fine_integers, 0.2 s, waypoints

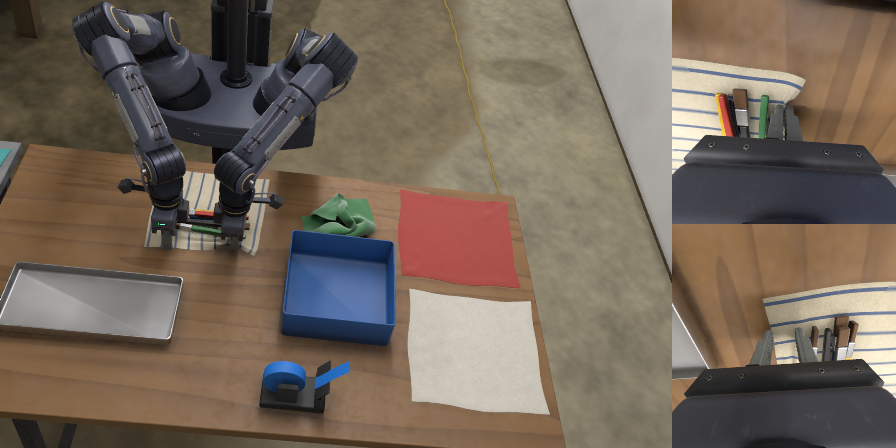R 559 -76 15, 0 0 -100, -100 0 0, 31. L 553 69 13, -2 0 -100, 100 0 -2, 2. Base. Camera 1624 181 1248, -68 7 -73, -3 99 12
55930,-7632,1462,22178,-22223,-15,3100,55282,6920,1321,-22050,-22115,232,225,0,0,0

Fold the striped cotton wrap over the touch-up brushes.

55941,-7707,1095,22179,-22226,-2,3100,55197,6958,1049,-22030,-22086,252,175,-5,11,1
